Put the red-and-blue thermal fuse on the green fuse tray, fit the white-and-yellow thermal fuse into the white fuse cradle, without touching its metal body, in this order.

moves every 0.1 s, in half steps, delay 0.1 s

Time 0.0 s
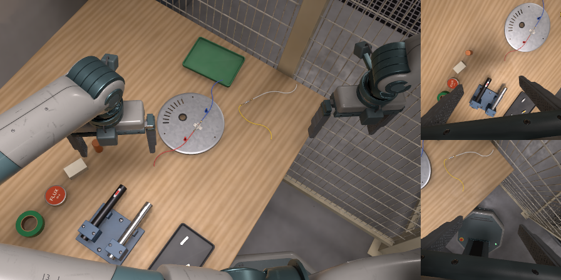C566 R587717353500600500599500510128e643585344 L465711334500600500599500510128e421622264

R502498499 L501498497
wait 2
L498498496
R503500497 L494500496502498499500
L491500495502496499500
L486502493501494497500e494512485
L484502492501494497500e494512481
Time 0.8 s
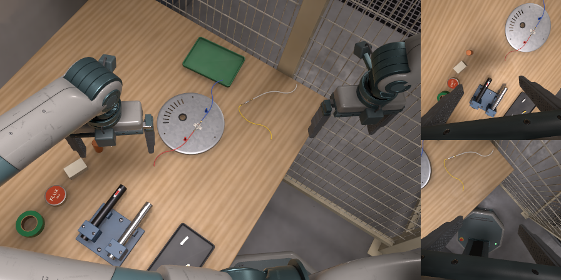C566 R587717352500600500599500510128e643585344 L464711334501600501599499512128e420624262

L484506492503494497500e493518477
L481508491503492497500e489528474
L481510491502492495500e488532472
L480512489501492493500e488536472
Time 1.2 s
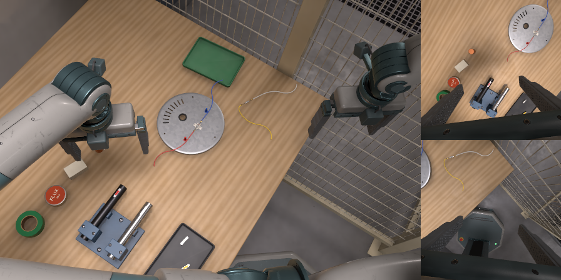C566 R587717352500600500599500510128e643585344 L461712333503600502599497515128e419626259

L481516491503492492500e488542472
L483520490503492492500
L485524491503492492500
L491528493502494490500
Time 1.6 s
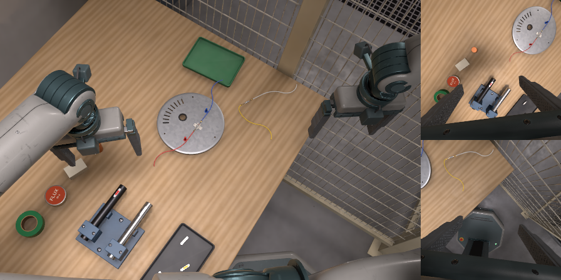C566 R587717352500600500599500510128e643585344 L457715332508600504598492520128e416636252

L494530496502496488500
R502498499 L499534498502496488500e491568489
L505536502502498488500e491574495
L513540505502500488500e491586499
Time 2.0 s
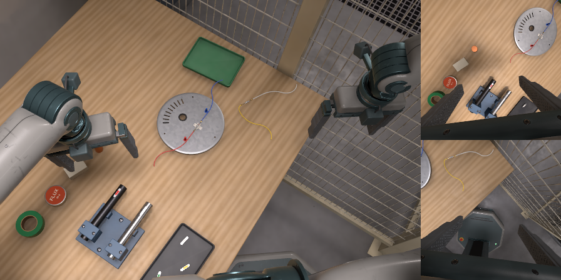C566 R587717352500600500599500510128e643585344 L456720332514599505596485522128e415646250

L521540509501502487500e493588505
Re501506502 L528542514501504487500e497594514
L536542520501506487500
L545540529503510486500
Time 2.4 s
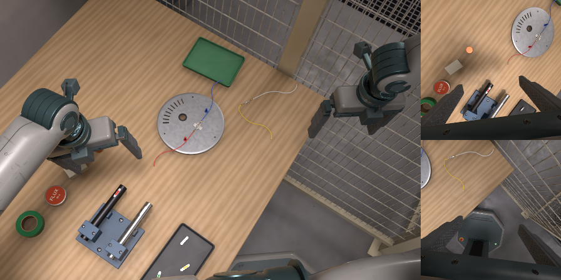C566 R587717352500600500599500510128e643585344 L458726333520598505595479522128e414656250

L553542534503512486500e506594545
L557538539502514488500e508582555
L563534541502516490500e512572566
L569528545503520492500e516568574
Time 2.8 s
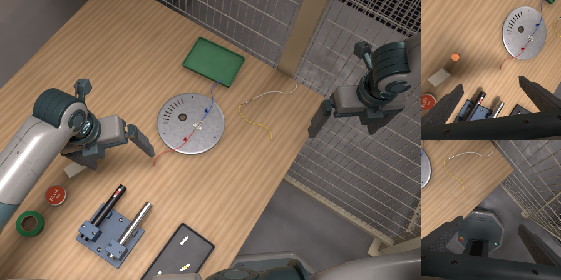C566 R587717353500600500599500510128e643585344 L466734339529596505594471515128e415673259

L572524548501522493500e519562581
L575518551502522495500e522552588
L577514550503524497500e526544593
L578508552504526500500e527532595
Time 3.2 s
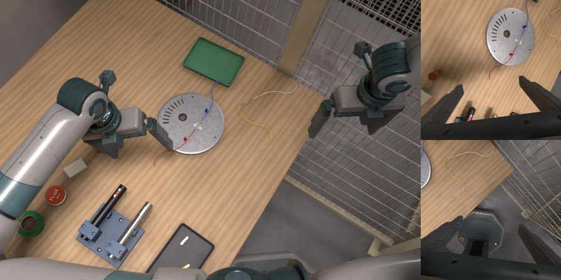C566 R587717353500600500599500510128e643585344 L476738346533594502594467505128e417680268

L576504553503526503500e528522599
L574498552504526505500e531512602
L570494549505528507500e533502599
L568490548506528508500e534492596
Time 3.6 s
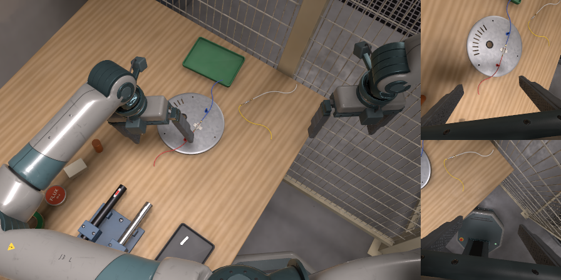C566 R587717353500600500599500510128e643585344 L488739354532595499594468491128e421684284

L564486545505528511500e539488599
L559484543505526511500e539480594
L554482540505524513500e539474588
L547480541506524515500e540466585
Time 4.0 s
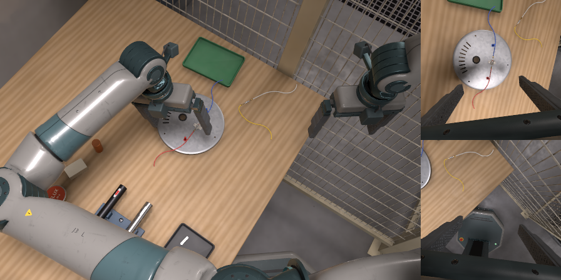C566 R587717353500600500599500510128e643585344 L498738362527596496593473476128e427683299

L541478537507522517500e539462579
L538476534505522517500e536460572
L533476532505520517500e536460565
L528476530504518516500e536460561
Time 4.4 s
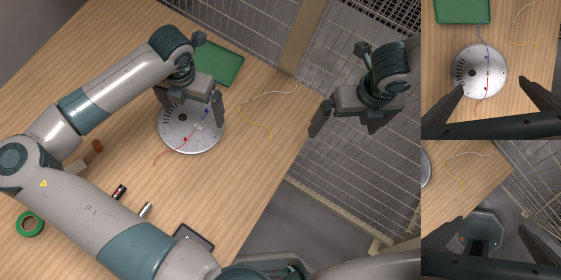C566 R587717353500600500599500510128e643585344 L505735369518598496591482463128e433677312

L524478527504516516500e533458553
L519478525504514516500e530462546
L517478521506512515500e530466542
L514480518505510513500e525470533
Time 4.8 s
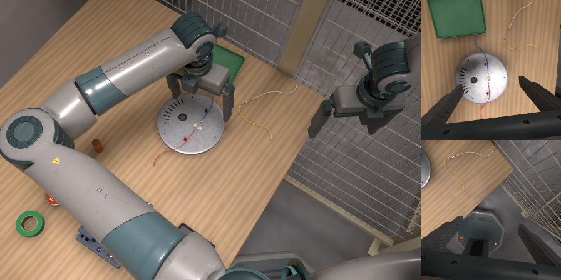C566 R587717353500600500599500510128e642585344 L509732374508600497588491453128e439669322

L511482515505510511500e523472529
L507486512504508509500e518476523
L506488510503506507500e514480518
L505490507502504506500e516484517
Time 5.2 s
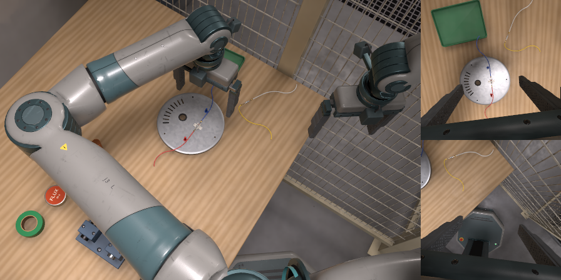C566 R587717353500600500599500510128e642585344 L510729376503600499586497449128e441666325

L503492503
hold
hold
L504498498
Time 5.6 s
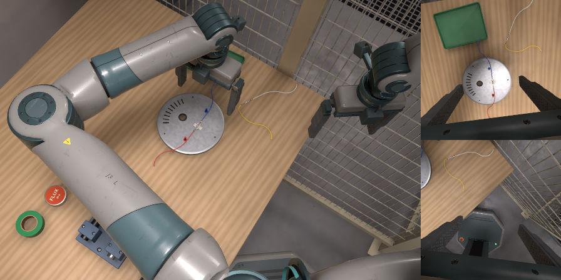C566 R587717353500600500599500510128e642585344 L511728377500600500585500448128e443663327

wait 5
L503496497
hold
hold
hold
L504508498500500500460
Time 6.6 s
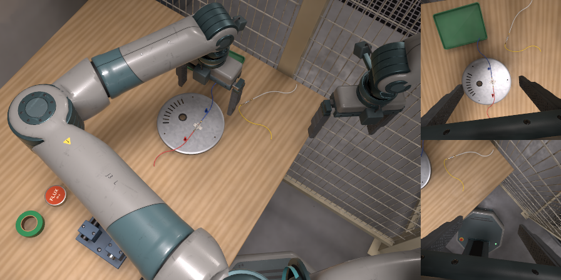C566 R587717353500600500599500510128e642585344 L511728377500600500585500448128e443663327

L504522498500500500460
L503548497500500500460
L501572497500500500460
L501590497500500500460
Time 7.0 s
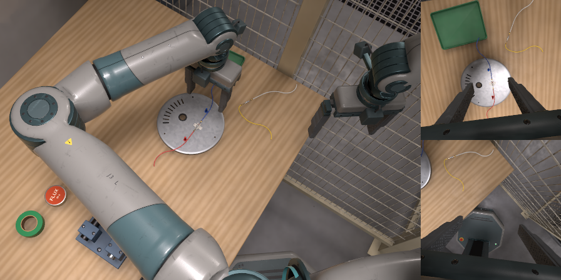C566 R587717353500600500599500510128e642585344 L511734377500600500585500448050e443667327

L502594499500500500468
L503580497
L503558497
L501532497
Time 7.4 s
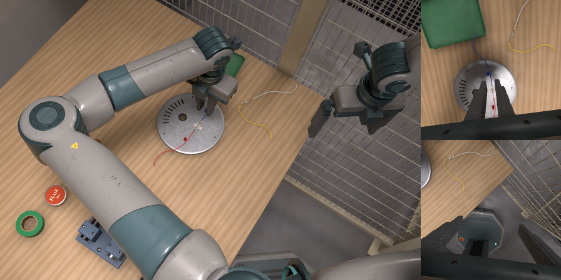C566 R587717353500600500599500510128e642585344 L511747377500600500585499448018e444673326

hold
hold
hold
hold
L504506498
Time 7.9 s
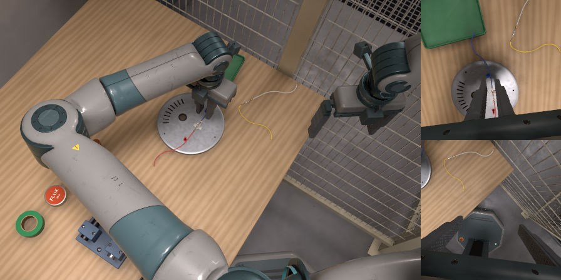C566 R587717353500600500599500510128e642585344 L511750377500600500585500448018e444675326

L506516498
L505524496501502502500
L503526497
L501522497
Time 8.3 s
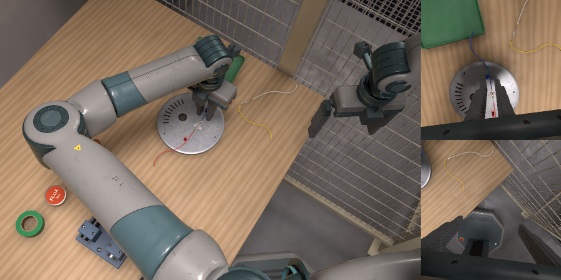C566 R587717353500600500599500510128e642585344 L511753377500600500585500447018e444676326

L502516499e504504505
L502510499
hold
hold
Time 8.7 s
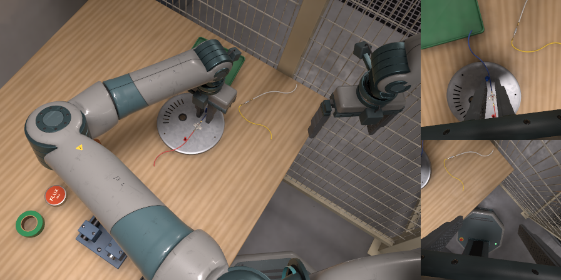C566 R587717353500600500599500510128e642585344 L511756377500600500585500447018e444677326

hold
L501498497500500500482
hold
hold
hold
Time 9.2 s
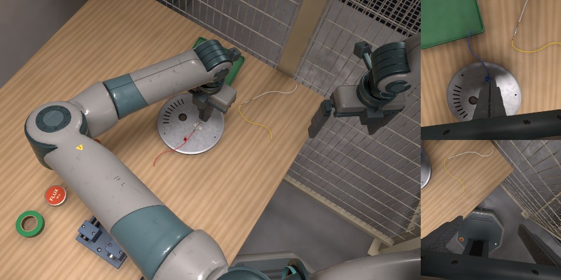C566 R587717353500600500599500510128e643585344 L511756377500600500585500447001e444677326

hold
hold
hold
hold
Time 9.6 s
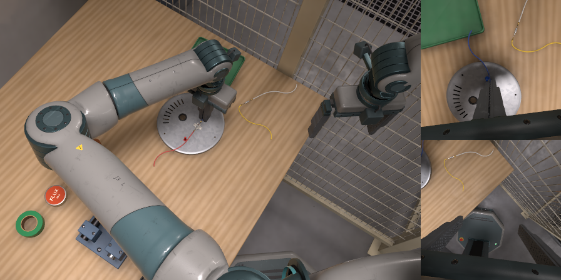C566 R587717353500600500599500510128e643585344 L511756377500600500585500447001e444677326

hold
L504490498
L504478498
L504452498
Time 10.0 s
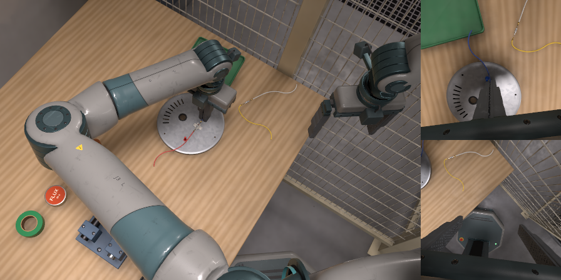C566 R587717353500600500599500510128e643585344 L511755377500600500585500447001e444677326

L502428499
L501402497
L501388497
L501400497
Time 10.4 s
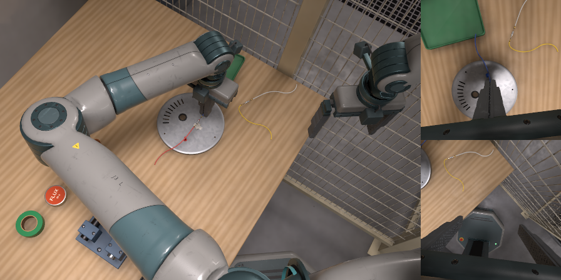C566 R587717353500600500599500510128e643585344 L511746377500600500585500447001e444673326

L502424499
L502454499
hold
hold
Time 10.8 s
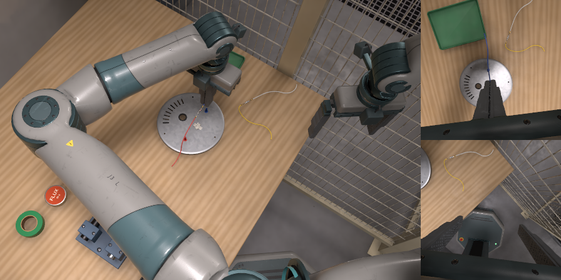C566 R587717352500600500599500510128e643585344 L511733377500600500585500447001e443667327

hold
hold
hold
hold
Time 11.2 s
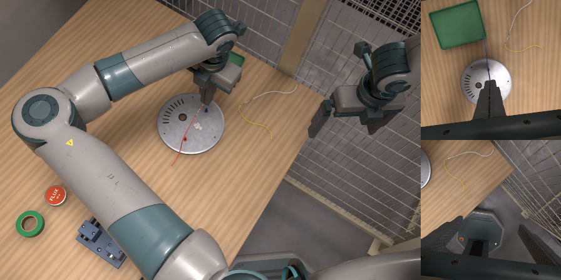C566 R587717353500600500599500510128e643585344 L511732377500600500585500447001e443666327

hold
hold
hold
hold
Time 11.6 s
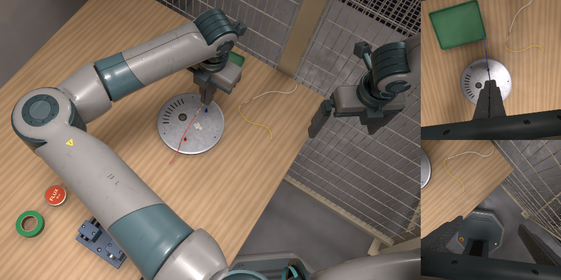C566 R587717353500600500599500510128e643585344 L511732377500600500585500447001e443666327

hold
hold
L506498510500510500500e508492510
L512500523501518502500e519494520
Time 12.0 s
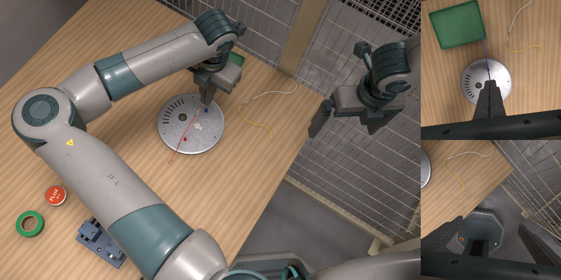C566 R587717353500600500599500510128e643585344 L511732377500600500585500447001e443666327

L519502540503530503500
L522504552504540505500
L523506560505544507500
L524504564507548506500
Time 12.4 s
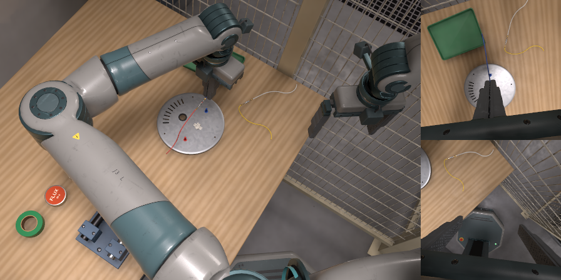C566 R587717353500600500599500510128e642585344 L513733383499600501577501436001e447665330

L526504563507548506500
L527504565508548503500
L527506565508548503500
L527510565508548503500
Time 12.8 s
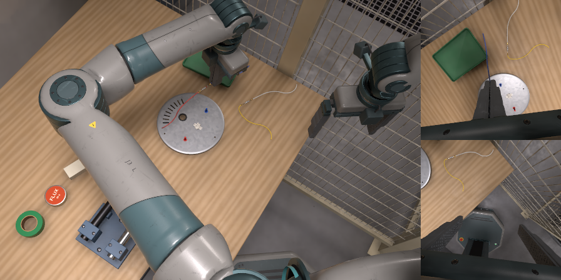C566 R587717353500600500599500510128e642585344 L517734393497600504557505418000e453666336

L524514564508548503500
L524520562508548503500
L521526561508548503500
L519532557510546502500e533512521
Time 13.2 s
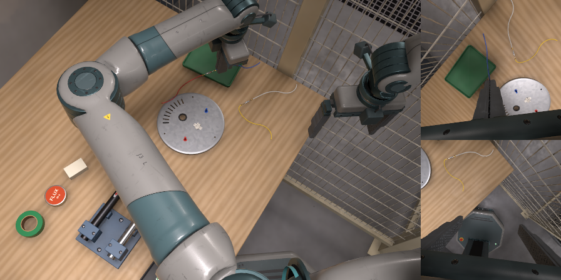C566 R587717353500600500599500510128e642585344 L521736404497600509533509406000e459667341

L513544553507540501500
L510554550507530501500
L507566549504518500500
L506572550
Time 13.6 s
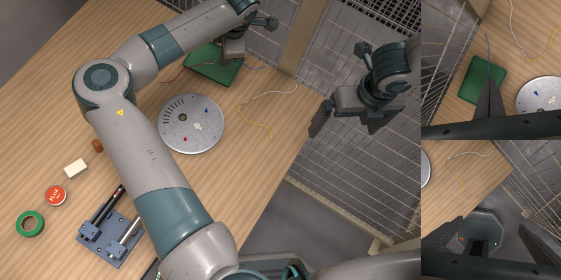C566 R587717353500600500599500510128e642585344 L523743413499599512511512401000e464669344

L502564542
L500548532
L499532524
L500520520
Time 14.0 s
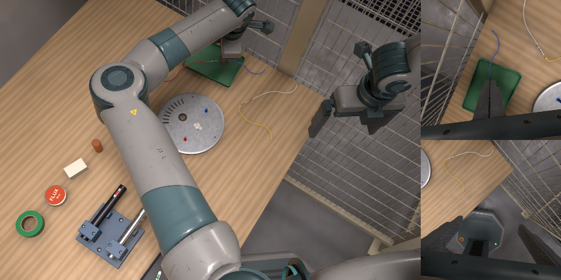C566 R587717353500600500599500510128e643585344 L523754421499599513507513401000e471676347

L501512513
hold
hold
L502498499
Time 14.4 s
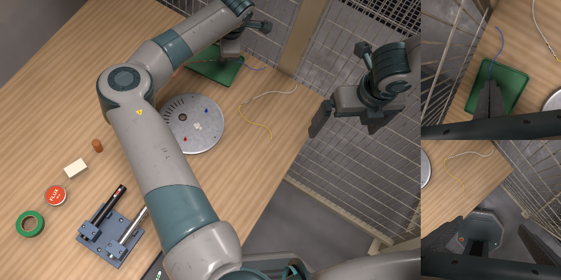C566 R587717353500600500599500510128e643585344 L523757423499599513507514401000e472677347

hold
hold
hold
hold
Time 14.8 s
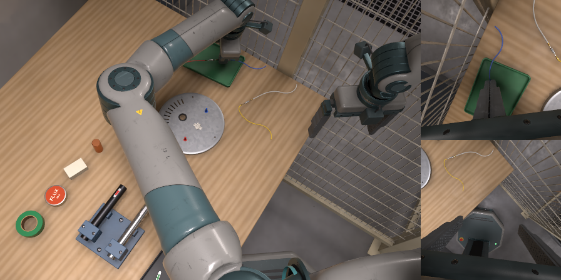C566 R587717353500600500599500510128e643585344 L523757423499599514507514401000e472677347

hold
L501498497500502500513
hold
hold
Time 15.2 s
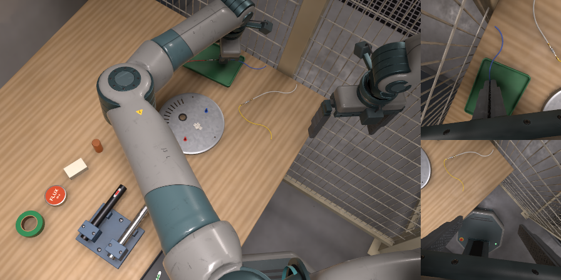C566 R587717353500600500599500510128e643585344 L523757423499599514507514401013e472677347

hold
hold
hold
hold
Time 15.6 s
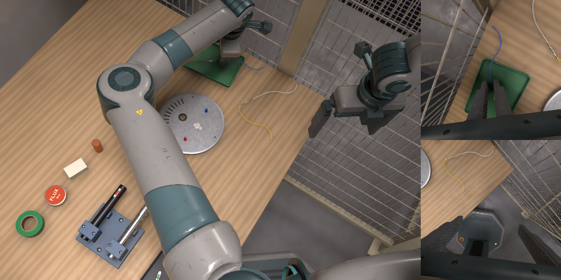C566 R587717353500600500599500510128e643585344 L523757423499599514506514401013e472677347

hold
hold
hold
L502484499500500500505
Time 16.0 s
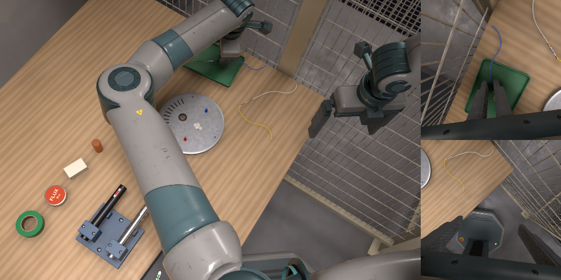C566 R587717353500600500599500510128e643585344 L523757423499599514506514401013e472677347

L501468497500498500500
L503436497498492501500
L508412488496486500500e500452506
L527406467494478500500
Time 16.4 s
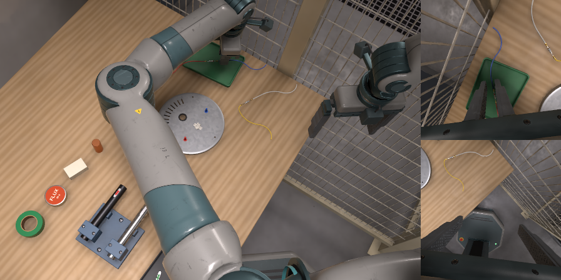C566 R587717353500600500599500510128e643585344 L523751423499599513508513401018e471673348

L549418441491470499500
L571448416490466498500
L585476402488462498500
L591500395488462496500
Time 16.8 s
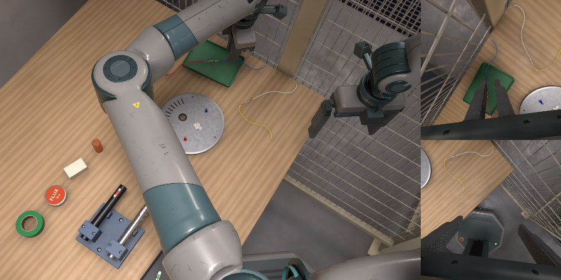C566 R587717353500600500599500510128e643585344 L530740416498600510522510403018e472668348

L589518396488462496500e526520511
L573544411490464496500e525530509
L557568433490466496500
L532572458492476497500
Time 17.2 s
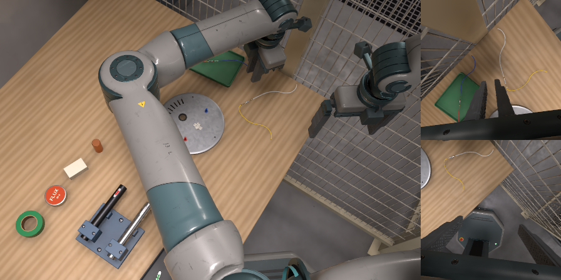C566 R587717353500600500599500510128e643585344 L543742400498600504542504409018e474670349

L517558478495484498500
L507536491
hold
hold
